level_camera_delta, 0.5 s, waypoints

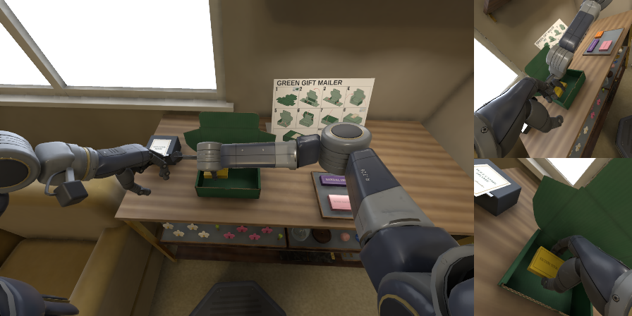R -75 559 413, 0 100 0, 4 0 100, 50, tips 16 13 124, 23 78 125, 6 78 125, -10 42 56, -22 41 51. L -196 380 243, 20 98 2, -59 14 -79, 36, tips 16 -21 125, 24 -72 126, 6 -72 125, -10 -40 66, -21 -39 59. Base. Head -3 50. Camera 646, 0 77 64, 100 0 0

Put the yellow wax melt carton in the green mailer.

R500560505500500500485t501517498i499491499m500491498r500500500l500500500 L500500500500500500501t500500500i500500500m500500500r500500500l499500500 B500500500
